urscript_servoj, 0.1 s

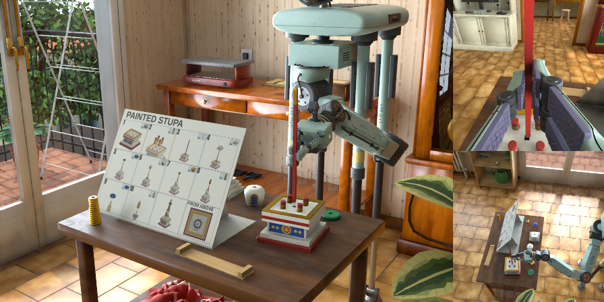R joints -80 67 65 107 144 46 -32, 869 298 211, 97 14 -18, 14 -99 0, 7. Torso joints 579. Base. Camera 1982 911 606, -77 -57 -29, -59 81 -2
servoj([-1.4029, 1.1680, 1.1432, 1.8718, 2.5049, 0.8026, -0.5519])
rq_move(240)
set_torso([0.579])
set_base([0.000, 0.000, 0.0000])

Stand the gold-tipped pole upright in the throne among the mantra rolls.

servoj([-1.4046, 1.1560, 1.1499, 1.8690, 2.5131, 0.7944, -0.5469])
rq_move(254)
set_base([0.000, 0.000, -0.0002])
